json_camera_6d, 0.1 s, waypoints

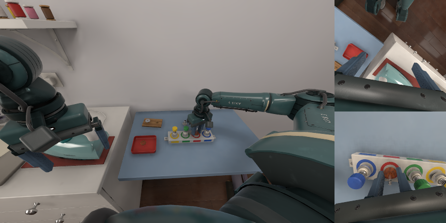R 154 108 591, 0 80 61, -93 23 -30, 29. L -215 103 272, 0 80 61, -88 29 -38, 110. Base. Camera 494, 0 -80 -61
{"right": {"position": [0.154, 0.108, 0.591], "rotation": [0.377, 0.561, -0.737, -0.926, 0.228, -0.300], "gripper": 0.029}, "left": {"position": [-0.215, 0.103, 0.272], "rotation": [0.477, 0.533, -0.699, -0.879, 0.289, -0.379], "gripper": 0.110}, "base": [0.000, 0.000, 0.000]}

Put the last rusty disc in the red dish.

{"right": {"position": [0.151, 0.066, 0.558], "rotation": [0.369, 0.563, -0.739, -0.929, 0.226, -0.292], "gripper": 0.021}, "left": {"position": [-0.214, 0.103, 0.272], "rotation": [0.477, 0.533, -0.699, -0.879, 0.289, -0.379], "gripper": 0.110}, "base": [0.000, 0.000, 0.000]}
